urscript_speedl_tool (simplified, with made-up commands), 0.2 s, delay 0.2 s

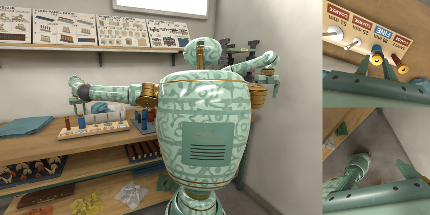R 610 178 915, 0 100 0, 100 0 -7, 110. L -550 307 1009, 0 100 -1, -87 -1 -49, 37. Base. Camera 445, 0 26 97, 100 1 0

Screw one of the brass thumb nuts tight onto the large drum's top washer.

right: speedl(in_tool([0.000, 0.000, 0.000, 0.00, 0.00, 0.00]), a=5)
right: rq_move(0)
left: speedl(in_tool([-0.004, -0.002, 0.000, -0.04, 0.00, -0.09]), a=5)
left: rq_move(203)
set_base([0.000, 0.000, 0.00])
